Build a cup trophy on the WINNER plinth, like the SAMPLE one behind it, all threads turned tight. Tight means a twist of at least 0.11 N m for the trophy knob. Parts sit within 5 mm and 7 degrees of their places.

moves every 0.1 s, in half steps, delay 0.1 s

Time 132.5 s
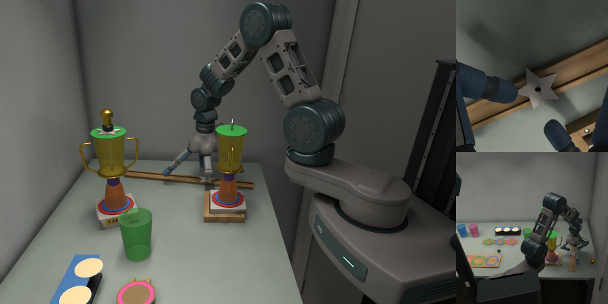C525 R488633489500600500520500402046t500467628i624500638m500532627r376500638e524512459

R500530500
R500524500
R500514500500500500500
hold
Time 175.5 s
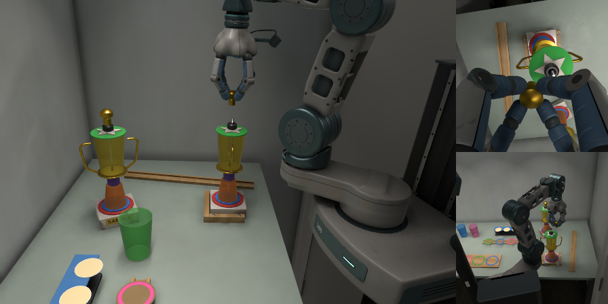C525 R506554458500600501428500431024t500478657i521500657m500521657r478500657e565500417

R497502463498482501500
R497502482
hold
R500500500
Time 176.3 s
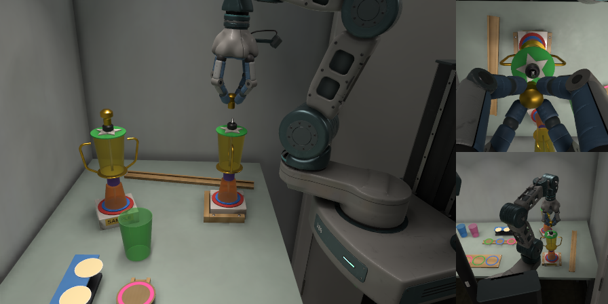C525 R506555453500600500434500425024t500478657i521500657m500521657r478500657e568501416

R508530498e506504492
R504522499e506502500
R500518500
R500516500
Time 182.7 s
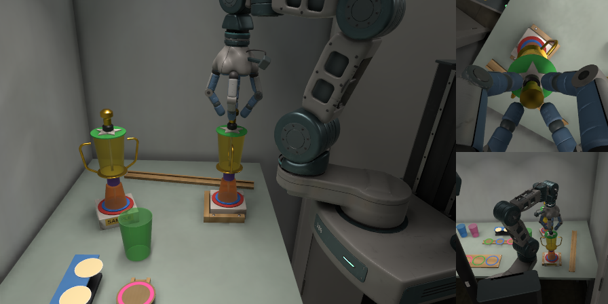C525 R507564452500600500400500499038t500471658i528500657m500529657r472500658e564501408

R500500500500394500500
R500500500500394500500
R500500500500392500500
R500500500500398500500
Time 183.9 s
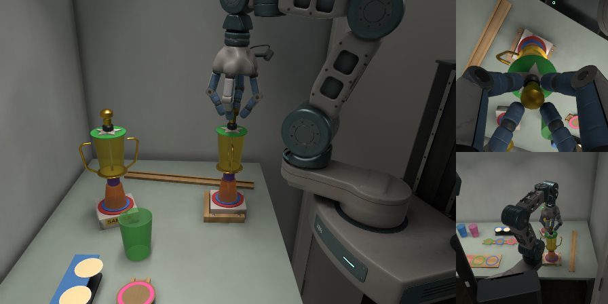C525 R507564452500600500473500404034t500474658i527500658m500527658r474500658e571502419

Rt500506500i494500500m500495500r506500500
Rt500506500i494500500m500495500r506500500
Rt500502499i499500499m500499499r502500499
Rt500505497i493500496m500493496r508500496
Rt500509495i487500493m500487493r514500492
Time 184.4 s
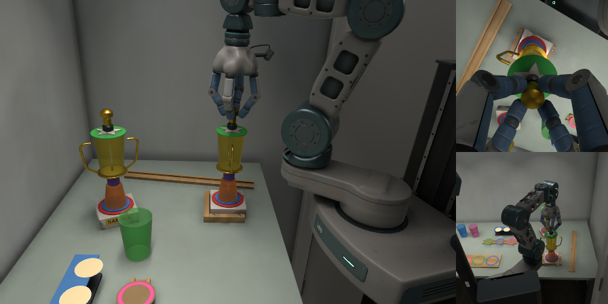C525 R507564452500600500473500404026t500478659i524500659m500523658r478500659e571502419

R500500500500508500500t500511494i484500492m500484492r517500491
R500498500500542500500t500510495i485500493m500485493r516500492
R499498498500580500500
R499498498500602500500
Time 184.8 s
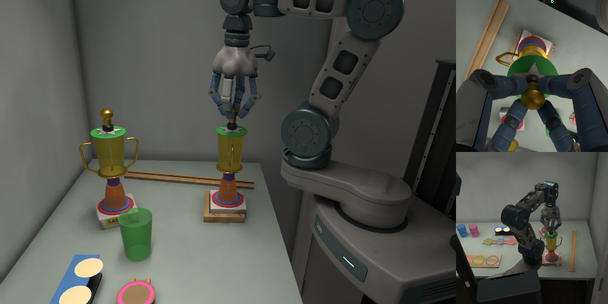C525 R507564452500600500462500408024t500479657i523500657m500522657r479500657e570502418

R499498498500606500500
R500498500500606500500
R500498500500606500500
R499498498500606500500
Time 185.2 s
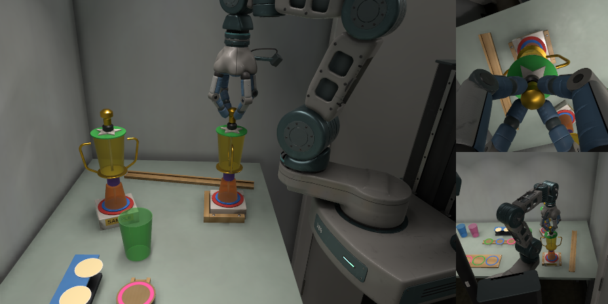C525 R507564452500600500406500467024t500479657i523500657m500522657r479500657e566501410

R499498498502606499500
R500498500502606499500
R500498500500606500500
R500498500500606500500
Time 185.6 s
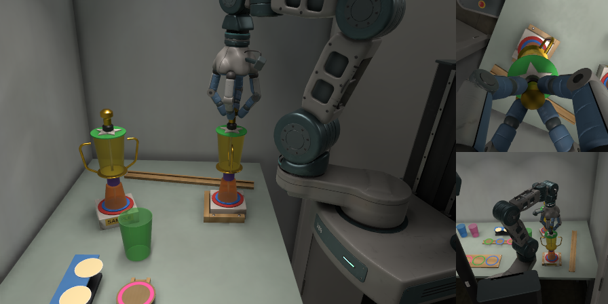C525 R507564452500600500409500541024t500479657i523500657m500522657r479500657e562501405

R498498501500606500500
R498498499500606500500
R500498500500606500500
R500498500500606500500
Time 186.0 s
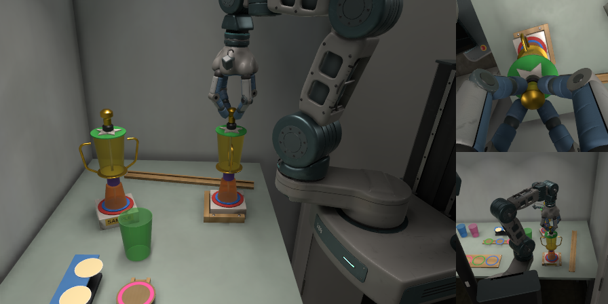C525 R507564452500600500463500593024t500479657i523500657m500522657r479500657e558500401

R500498500502606499500
R500498500502606499500
R500498500500606500500
R499498502501606502500
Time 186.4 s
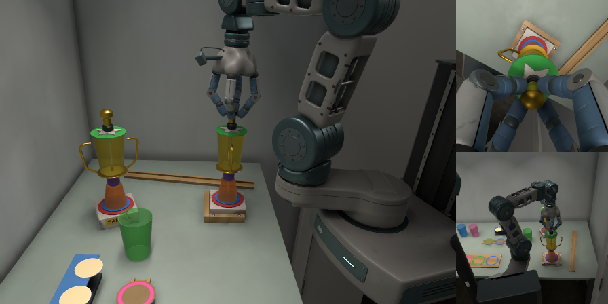C525 R507564452501600500538500593024t500479657i523500657m500522657r479500657e555499398

R499498502502608499500
R500498500502606499500
R500498500500606500500
R500498500500606500500
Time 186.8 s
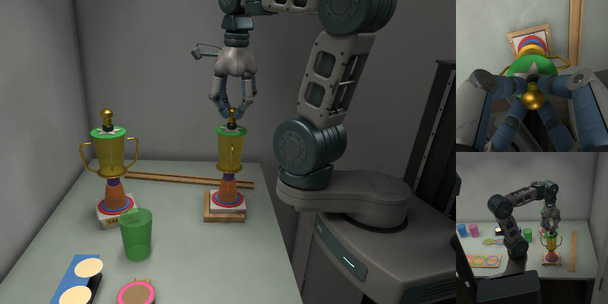C525 R507564452501600500587499549024t500479657i523500657m500522657r479500657e553499397

R500498500500602500500
R500498500502580499500
R500498500502552499500
R502498499500526500500
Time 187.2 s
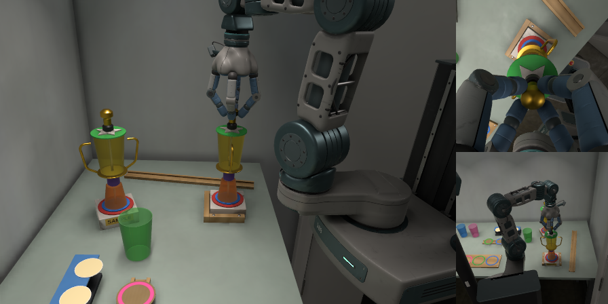C525 R507564452501600500598499478024t500479657i523500657m500522657r479500657e551498396

hold
hold
R501498502
hold
Rt500505498i492500497m500493497r508500497
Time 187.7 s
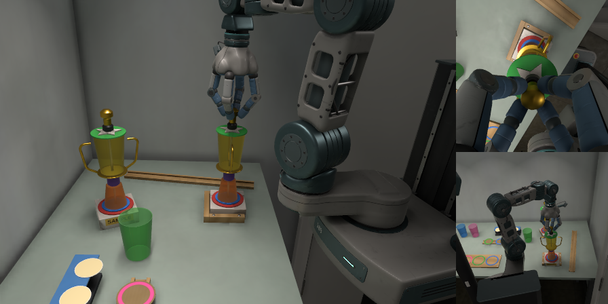C525 R507564452500600500596500471024t500479657i523500657m500522657r479500657e551498395

Rt500501500i499500500m500501500r499500500
Rt500498500i502500500m500502500r498500500
Rt500496500i504500500m500504500r496500500
Rt500494500i506500500m500506500r494500500
Rt500494500i504500500m500504500r494500499
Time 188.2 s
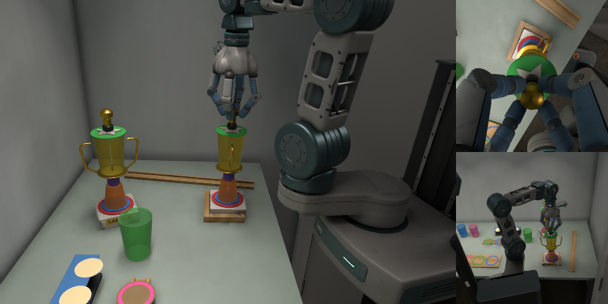C525 R507564452500600500596500471029t500476657i524500657m500525657r476500658e551498395

Rt500497500r496500499
Rt500499500i501500500r499500500
R500500500500478500500
R500500500500436500500
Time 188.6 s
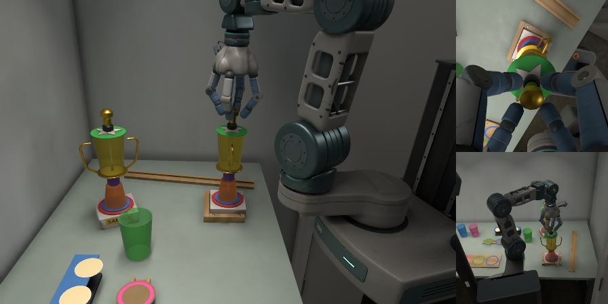C525 R507564452500600500596500471038t500471657i528500657m500529657r471500657e551498395

R500500500500406500500
R500500500500396500500
R500500500500394500500
R500500500498392501500
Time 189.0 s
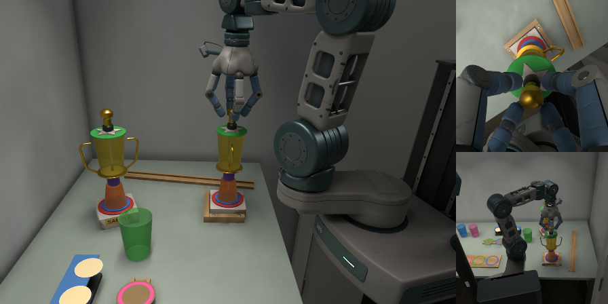C525 R507564452500600500593499537038t500471657i529500657m500529657r471500658e553499396

R500500500498392501500
R500500500500394500500
R500500500500394500500
R500500500500394500500
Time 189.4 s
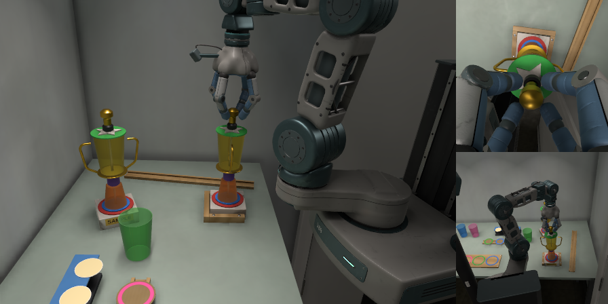C525 R507564452500600500550500587038t500471657i529500657m500529657r471500658e555499398

R501500502500394500500
R500500500500394500500e518504519
R500500500499394498500
R500500500499394498500
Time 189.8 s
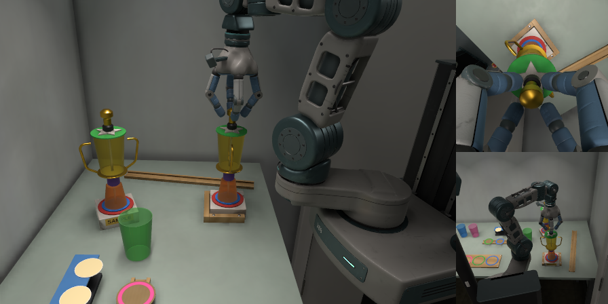C525 R507564452500600500476500597038t500471657i529500657m500529657r471500658e558500400

R500500500498392501500
R499500498498392501500
R500498500500394500500
R500500500500394500500
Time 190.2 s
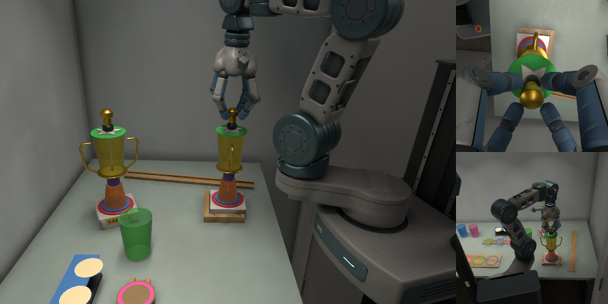C525 R507564452500600500415500552038t500471657i529500657m500529657r471500658e561501405

R500500500500394500500
R501500502499394498500
R500500500499394498500
R500500500500394500500
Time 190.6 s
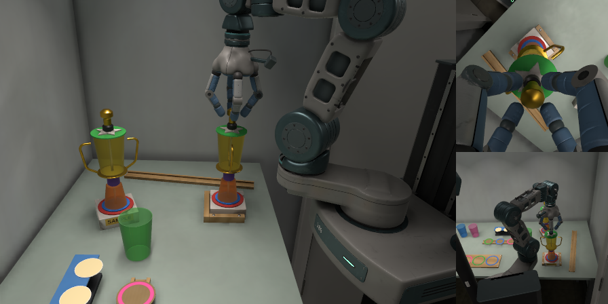C525 R507564452500600500402500479038t500471657i529500657m500529657r471500658e565501410

R500500500498394501500
R500500500498394501500
R500500500500410500500
R500500500500434500500
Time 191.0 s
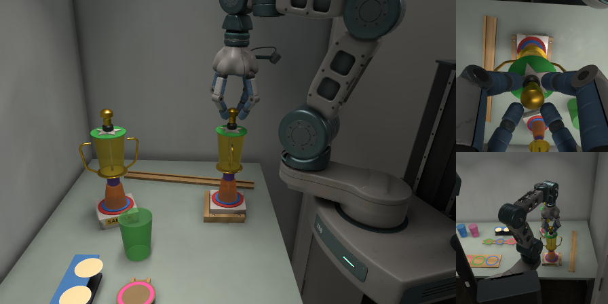C525 R507564452500600500452500412038t500471657i529500657m500529657r471500658e570501417

R500500500500462500500
hold
hold
R500500500500500500500
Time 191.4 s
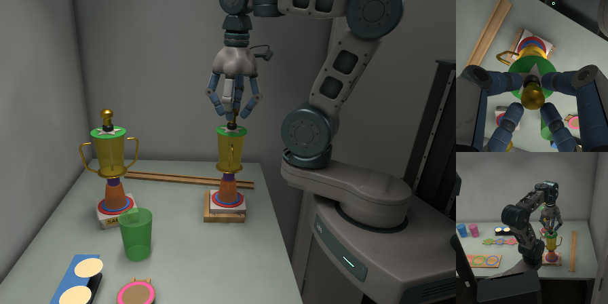C525 R507564452501600500474500403038t500471657i529500657m500529657r471500658e571501419

R500500500
hold
Rt500505500i495500500m500496500r506500500
hold
Rt500505500i495500500m500496500r506500499
Rt500505500i495500500m500496500r506500499
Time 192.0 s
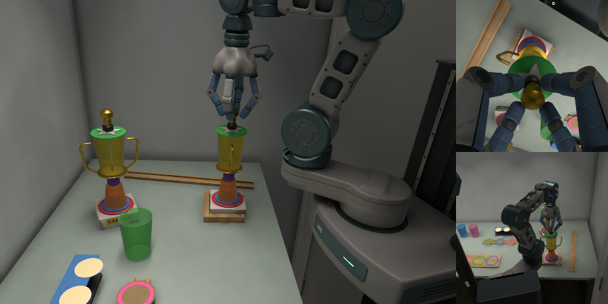C525 R507564452501600500474500403032t500475658i526500658m500526657r475500658e571501419

Rt500505500i495500500m500496500r506500500
Rt500503500i499500500m500501500r501500500
Rt500503498i494500497m500495498r506500497
Rt500507496i488500494m500488495r512500494
R499500498500506500500t500510495i484500492m500484493r516500492
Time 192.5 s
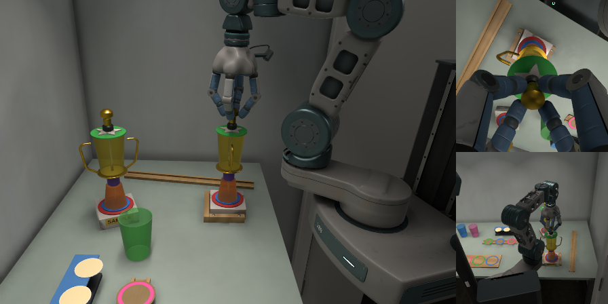C525 R507564452501600500474500403026t500479658i523500658m500524657r478500658e571501419

R500498500500542500500
R500498500500582500500
R499498498500602500500
R500498500502606499500
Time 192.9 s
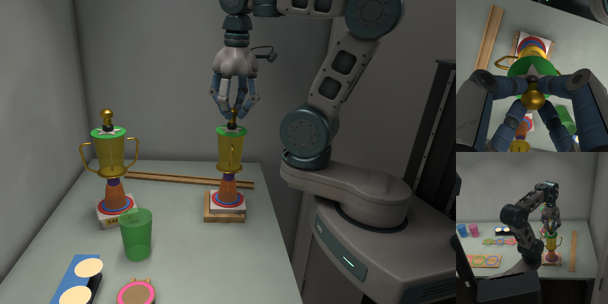C525 R507564452501600500448500415024t500479657i522500657m500523657r479500657e569501416

R500498500502606499500
R499498498500608500500
R500498500500608500500
R500498500502606499500
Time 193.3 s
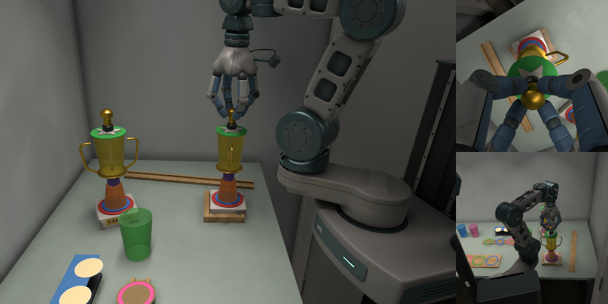C525 R507564452500600499401500485024t500479657i522500657m500523657r479500657e564501408

R498498501502606499500
R498498501500606500500
R500498500500606500500
R500498500500606500500
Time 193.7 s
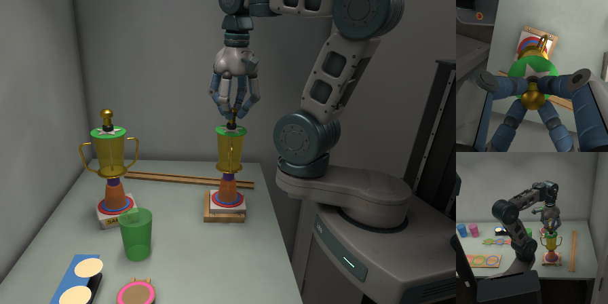C525 R507564452501600500413501549024t500479657i522500657m500523657r479500657e561501405

R500498500502606499500
R501498502502606499500
R500498500500606500500
R498498501501606502500
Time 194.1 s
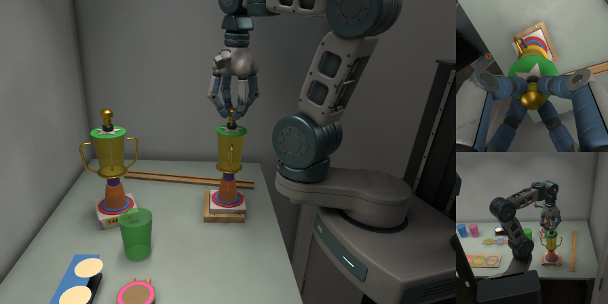C525 R507564452501600500471500596024t500479657i522500657m500523657r479500657e558500401

R500498500502606499500
R500498500502608499500
R500498500500608500500
R501498502500606500500
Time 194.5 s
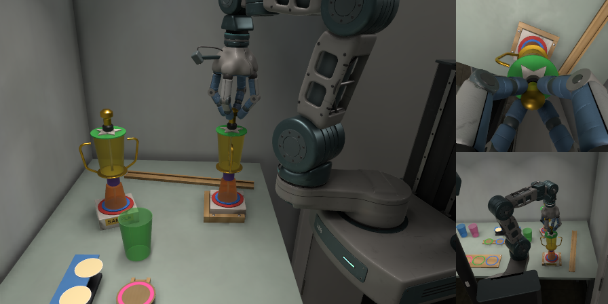C525 R507564452500600500555500584024t500479657i522500657m500523657r479500657e554499398

R501498502500606500500
R500498500502606499500
R502498499502606499500
R502498499500602500500
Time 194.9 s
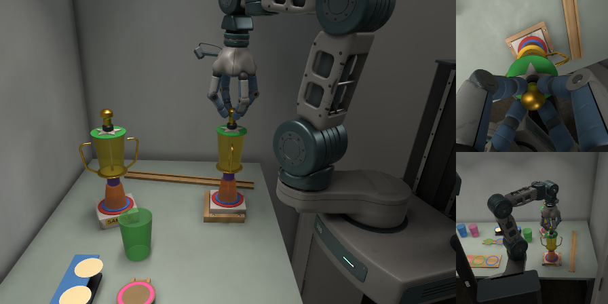C525 R507564452501600500597499523024t500479657i522500657m500523657r479500657e552499396

R502498499500580500500
R500498500500552500500
R500498500500526500500
hold
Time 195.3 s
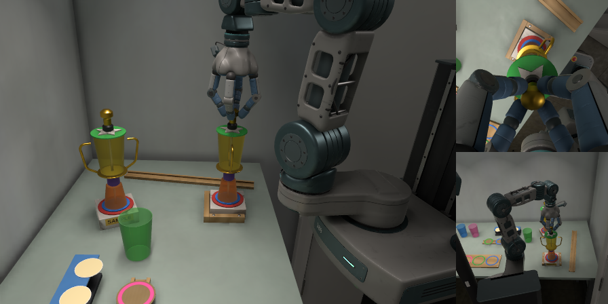C525 R507564452500600500596500473024t500479657i522500657m500523657r479500657e551498395

hold
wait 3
R502496501
hold
hold
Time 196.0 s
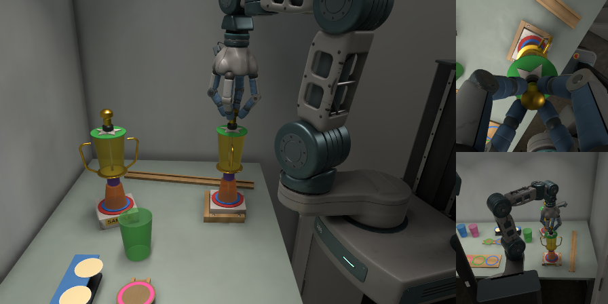C525 R507564452500600500596499471024t500479657i522500657m500523657r479500657e551498395

R502498499
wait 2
Rt500507496i487501494m500487494r513501493
Rt500503499i495500498m500495498r506500498
Rt500499500i501500500m500501500r499500500
Rt500497500i503500500m500503500r497500500
Rt500496500i504500500m500505500r495500500
Rt500494500i506500500m500506500r494500500
Rt500494500i504500500m500503500r495500500
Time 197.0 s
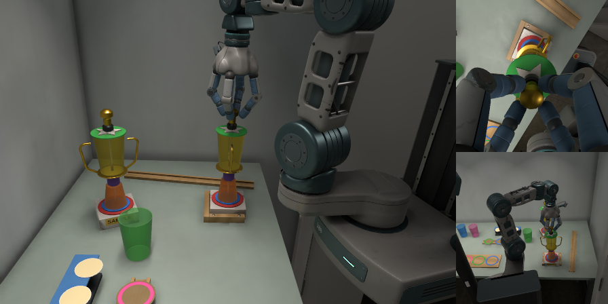C525 R507564452500600500596499471031t500476657i525500657m500526657r475500658e551498395

Rt500497500r497500500
R500500500500498500500r499500500
R500500500500466500500
R500500500500424500500
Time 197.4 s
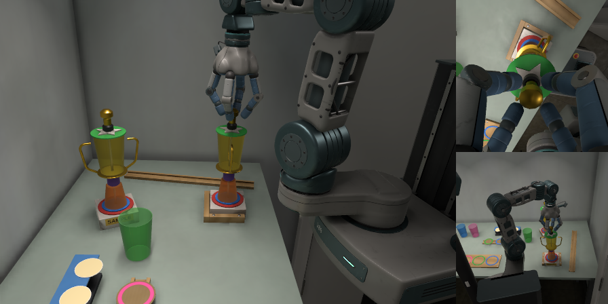C525 R507564452500600500597499474039t500471657i529500657m500529657r471500658e551498395

R500500500500400500500
R500500500500394500500
R500500500500392500500
R500498500500392500500
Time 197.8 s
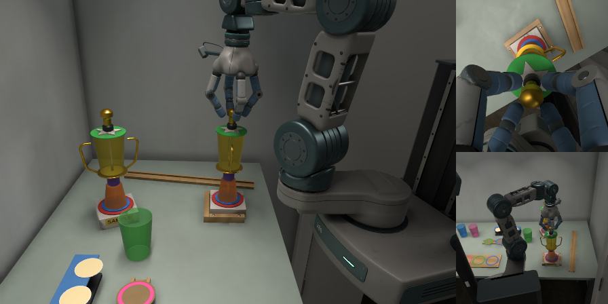C525 R507564452501600500590499543039t500471657i529500657m500529657r471500658e553499396

R500498500498394501500
R500500500498394501500
R501500502500392500500
R500500500500392500500
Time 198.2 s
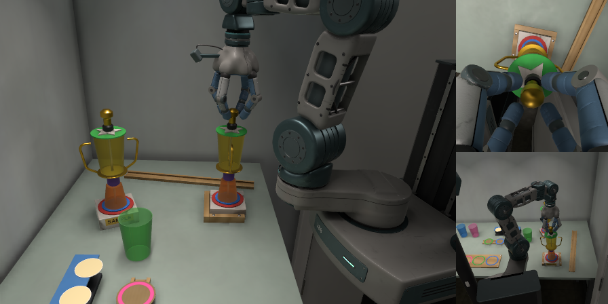C525 R507564452500600500544500590039t500471657i529500657m500529657r471500658e555499398

R500500500500394500500e518506518
R500500500500394500500
R501500502498394501500
R500500500498392499500
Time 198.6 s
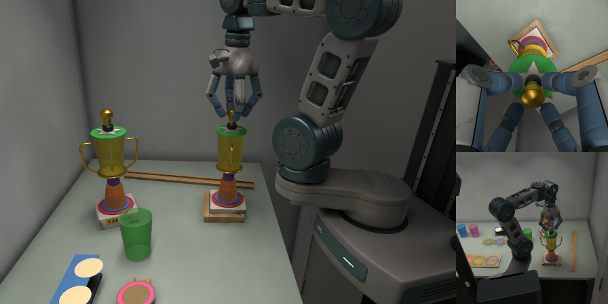C525 R507564452500600501469500595039t500471657i529500657m500529657r471500658e558500401

R500500500499392498500
R500500500500394500500
R500500500500394500500
R500500500500394500500
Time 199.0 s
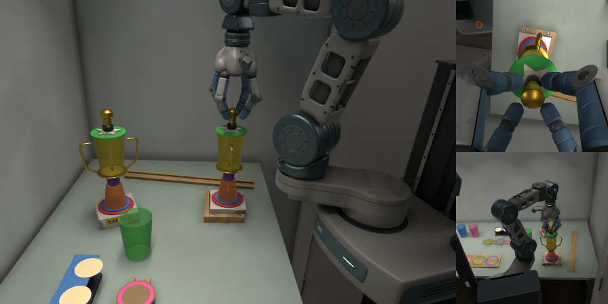C525 R507564452500600500407500538039t500471657i529500657m500529657r471500658e563501406

R500500500500394500500
R500500500500392500500
R500500500500392500500
R500500500498394501500
